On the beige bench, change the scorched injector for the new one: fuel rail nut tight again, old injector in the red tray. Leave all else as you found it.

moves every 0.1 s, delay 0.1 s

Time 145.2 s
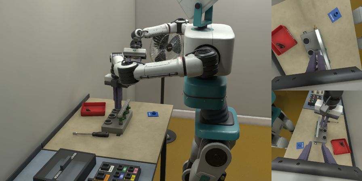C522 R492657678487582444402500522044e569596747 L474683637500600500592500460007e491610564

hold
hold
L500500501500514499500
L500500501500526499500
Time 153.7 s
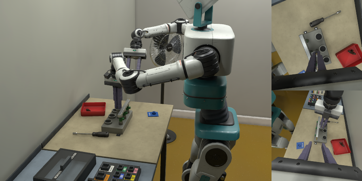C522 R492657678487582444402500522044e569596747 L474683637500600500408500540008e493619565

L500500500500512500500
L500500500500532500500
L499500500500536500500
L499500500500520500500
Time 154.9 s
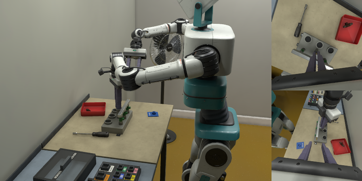C522 R492657678487582444402500522044e569596747 L475683637500600500462501592007e492616565

L498500500501521500500
L498500500501539500500
L498500501500530501500
L499500501500512501500
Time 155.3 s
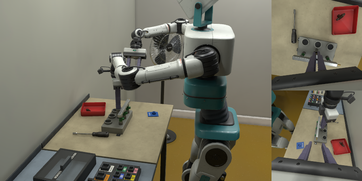C522 R492657678487582444402500522044e569596747 L474683637501600500494500600008e492615564

hold
hold
L499500501500523500500
L499500501500540500500
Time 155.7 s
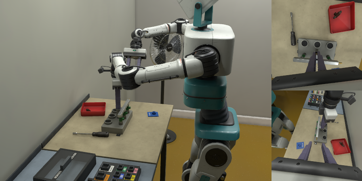C522 R492657678487582444402500522044e569596747 L474683637500600500510500599008e492614564

L500500501500531500500
hold
hold
hold
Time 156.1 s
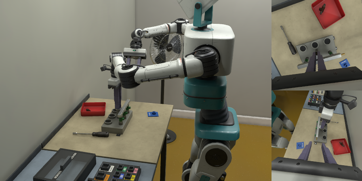C522 R492657678487582444402500522044e569596747 L474683637500600499536501593008e492613565

hold
L500500501501522500500
L500500501501540500500
L500500501500530500500
L500500501500511500500
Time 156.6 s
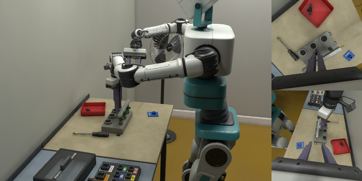C522 R492657678487582444402500522044e569596747 L474683637500600500567500574008e491612564

hold
hold
L500500500500522500500
L500500500500540500500
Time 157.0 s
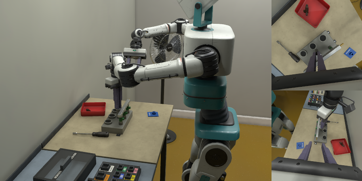C522 R492657678487582444402500522044e569596747 L474683637500600500571500571008e491612564

L500500500500531500500
hold
L500500500500503500500
hold
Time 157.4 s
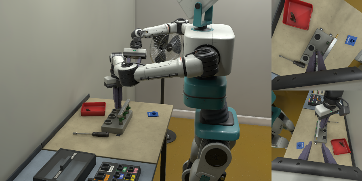C522 R492657678487582444402500522044e569596747 L474683637500600500591500542008e491611564

L500500500500505500500
L500500500500522500500
L500500500500538500500
L500500500500529500500
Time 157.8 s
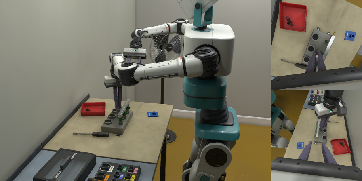C522 R492657678487582444402500522044e569596747 L474683638500600500599500515008e491611564

L500500500500512500500
hold
hold
L500500500500522500500
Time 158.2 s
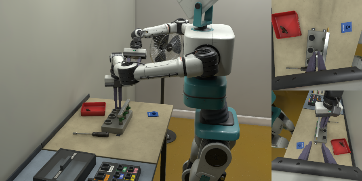C522 R492657678487582444402500522044e569596747 L474683638500600500600500504008e491610564

L500500500500539500500
L500500499500529500500
L500500499500512500500
hold
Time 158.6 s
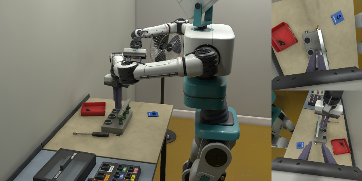C522 R492657678487582444402500522044e569596747 L474683638500600501595500468007e491610564

hold
L499500499499522500500
L499500499499540500500
L499500500500531500500
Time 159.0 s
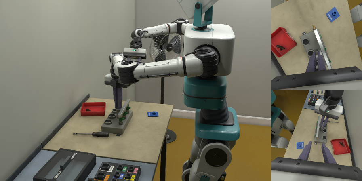C522 R492657678487582444402500522044e569596747 L474683637500600500582500442008e491609565

hold
hold
hold
L499500500500523500500
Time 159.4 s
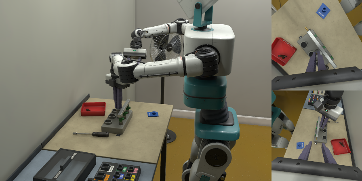C522 R492657678487582444402500522044e569596747 L474683637500600500575500434008e491609564

L499500500500540500500
L499500501500530500500
L500500501500512500500
hold
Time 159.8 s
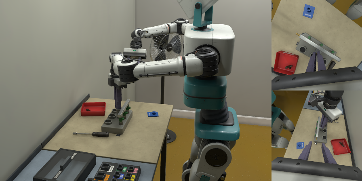C522 R492657678487582444402500522044e569596747 L474683637500600499546499411008e491608565

hold
L499500501501521500500
L499500501501539500500
L499500500500530500500
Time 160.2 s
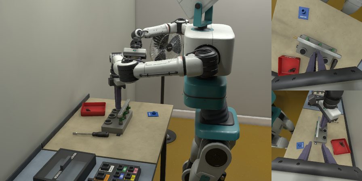C522 R492657678487582444402500522044e569596747 L474683637501600500519500402008e491608564

L499500501500513501500
hold
hold
L500500501500523500500
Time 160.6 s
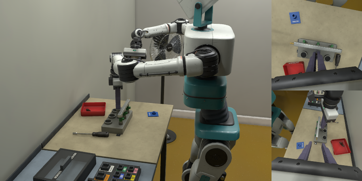C522 R492657678487582444402500522044e569596747 L474683637500600500509500400008e491607564

L500500501500540500500
L500500501500531500500
L500500501500513500500
hold
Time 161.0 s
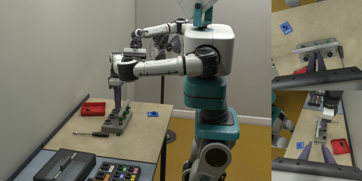C522 R492657678487582444402500522044e569596747 L474683637500600500471500404008e490607564

hold
L500500501500522500500
L500500501500540500500
L500500501500530500500
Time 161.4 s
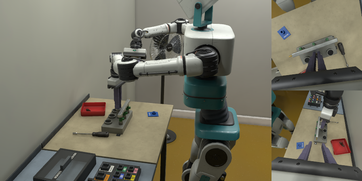C522 R492657678487582444402500522044e569596747 L474683637500600500451500413008e490606565

L500500501500511500500
hold
L500500501500501500500
hold
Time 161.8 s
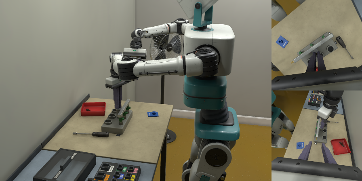C522 R492657678487582444402500522044e569596747 L474683637500600500437500423007e490606565

L500500501500500500510
L500500501500500500507
hold
L500500500
L500500499500496500500
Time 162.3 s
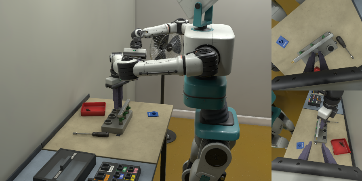C522 R492657678487582444402500522044e569596747 L474683638500600500436500423014e490606565

L500500499500476500500
L500500500500454500500
L500501500500444500500e501507498
L500501500500442500500
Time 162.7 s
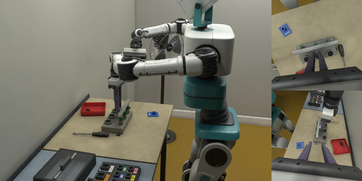C522 R492657678487582444402500522044e569596747 L474683638500600500477500403014e490606565

L500500499500442500500
L500500500500442500500
L500500500500442500500
L500500500500442500500
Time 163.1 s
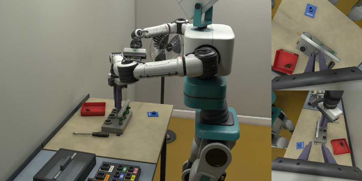C522 R492657678487582444402500522044e569597747 L474683637500600500568500427014e491609565

L500500500500442500500
L500500500500442500500
L500500500500442500500
L500500500500442500500
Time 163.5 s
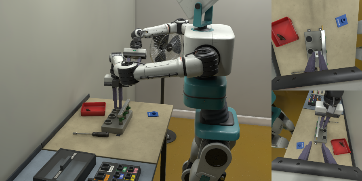C522 R492657678487582444402500522044e569597747 L474683637500600500600500505014e491611565

L500500500500441500500
L500500500500441501500
L500500500500442501500
L500500500500442500500
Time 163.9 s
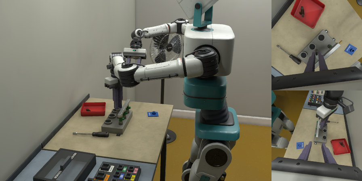C522 R492657678487582444402500522044e569597747 L474683637500600500560500580014e491613564

L500500500500442499500e503511501
L500500500500442500500
L501501500500442500500
L500500500500442500500
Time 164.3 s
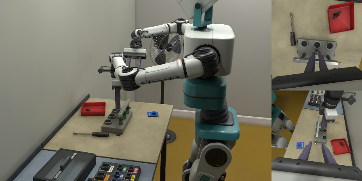C522 R492657678487582444402500522044e569596747 L474683637500600500477500597014e493617564

L500500500500442500500
L500500500499442500500
L500500500499442500500
L500500500500446500486
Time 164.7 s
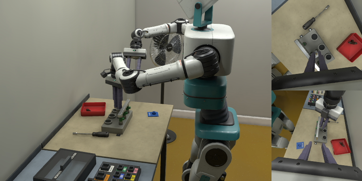C522 R492657678487582444402500522044e569596747 L474683637500600500411500545014e494620565

L500500500500466500500
L500500500500488500500
L500500500
L500500500500503500500
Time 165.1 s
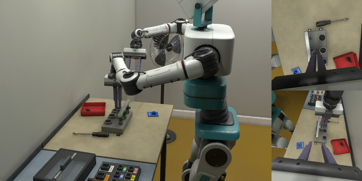C522 R492657678487582444402500522044e569596747 L474683637500600500401500517007e494621565

L500500500500521500500
L500500500500537500500
L500500500500530500500
hold
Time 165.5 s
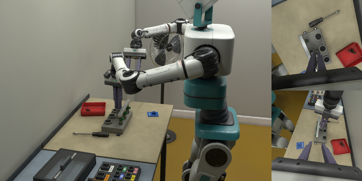C522 R492657678487582444402500522044e569596747 L474683637500600500413500550008e493619565

hold
hold
L499500500500523500500
L499500500500540500500
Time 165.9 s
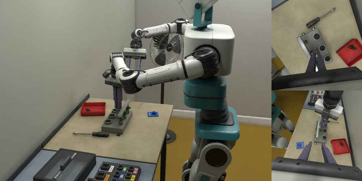C522 R492657678487582444402500522044e569596747 L474683637500600500421500562008e493619565

L499500500500530500500
L499500500500512500500
hold
hold
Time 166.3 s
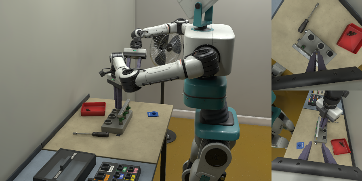C522 R492657678487582444402500522044e569596747 L475683637500600500440500580008e493618565

L498500500500522500500
L498500500500540500500
L498500500500530501500
L499500501501511501500
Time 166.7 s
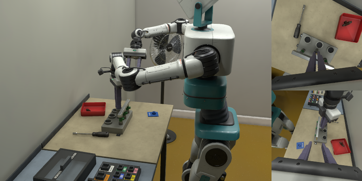C522 R492657678487582444402500522044e569596747 L475683637500600499473501596008e492616565

hold
hold
L499500501500522500500
L499500501500540500500
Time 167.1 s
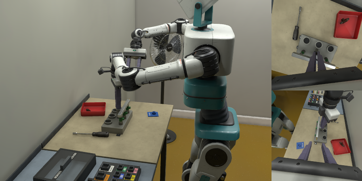C522 R492657678487582444402500522044e569596747 L475683637500600500478500598008e492616564

L499500501500531500500
hold
hold
hold
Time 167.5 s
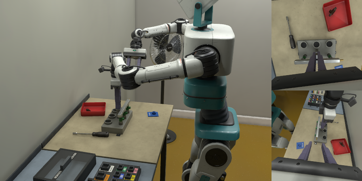C522 R492657678487582444402500522044e569596747 L474683637500600499512500599008e492615565

L499500501501523500500
L499500501501540500500
L500500501500530501500
L500500501500512501500
